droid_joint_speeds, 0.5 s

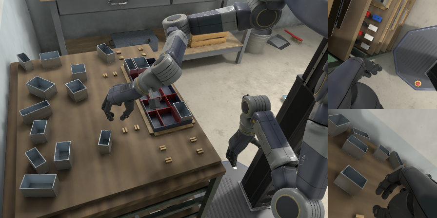R joints 11 72 -82 81 24 -84 75, 602 -15 971, 17 -7 -98, 98 -13 17, 18, tips 15 30 124, 24 63 126, 6 63 125, -10 40 66, -22 39 60. L joints 51 37 -130 125 29 -104 75, 140 89 820, -60 23 -76, -75 15 64, 96, tips 15 12 123, 21 -106 124, 4 -106 125, -13 -107 122, -28 -104 102. Torso joints 604. Base. Camera 598 569 1576, -18 -69 -70, -98 19 6

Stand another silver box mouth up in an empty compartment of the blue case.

[-0.46, 0.05, 0.10, -0.57, 0.01, 0.12, 0.10, 0.80, 0.000, 0.000, 0.000, 0.000, 0.000, 0.000, 0.000, 0.000, 0.000, 0.000, 0.000, 0.000, 0.000, 0.000, 0.000, 0.00, 0.00, 0.00, 0.00, 0.00, -0.01, 0.00, 0.00, 0.000, 0.000, 0.000, 0.000, 0.000, 0.000, 0.000, 0.000, 0.000, 0.000, 0.000, 0.000, 0.000, 0.000, 0.000, -0.001, 0.000, 0.000, 0.000]
